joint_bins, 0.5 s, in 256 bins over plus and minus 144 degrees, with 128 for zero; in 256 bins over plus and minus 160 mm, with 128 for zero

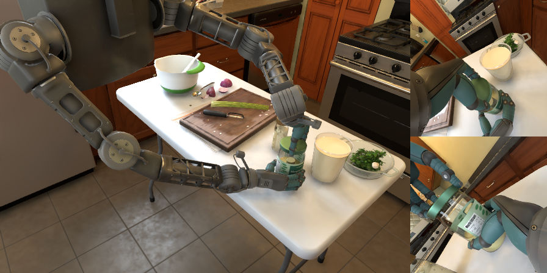R joints 35 -7 -69 41 51 19 69, 569 232 831, 13 98 -13, 99 -13 0, 72, tips 14 3 124, 22 89 125, 5 90 125, -12 93 122. L joints 68 28 -79 82 46 -116 138, 575 224 936, 2 0 -100, 2 -100 0, 72, tips 17 -6 125, 22 -92 128, 4 -93 126, -13 -92 121. Torso joints 472. Base. Camera 785 -535 1517, -48 64 -60, 80 60 0

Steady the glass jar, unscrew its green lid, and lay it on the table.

128 128 128 128 128 128 128 151 128 128 128 128 128 128 128 128 128 128 128 128 132 129 125 129 132 128 129 150 128 128 128 128 128 128 128 128 128 128 130 129 129 128 128 128
